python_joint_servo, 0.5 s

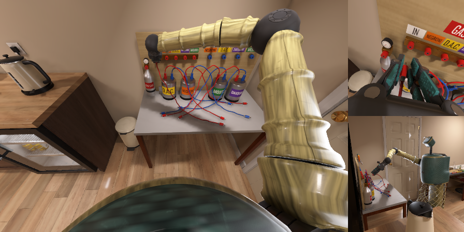R joints 118 19 64 86 63 56 82, 993 16 376, 81 0 -59, -1 -100 -1, 19. Torso joints 557. Base. Camera 130 -9 686, 69 -8 -72, -12 -99 0
arm.servo_j([2.053, 0.338, 1.109, 1.495, 1.094, 0.971, 1.427])
arm.gripper.move(0.019)
torso.move(0.557)
base.move(0.000, 0.000, 0.000)

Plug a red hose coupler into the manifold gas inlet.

arm.servo_j([1.996, 0.262, 1.091, 1.329, 1.096, 0.973, 1.425])
arm.gripper.move(0.000)
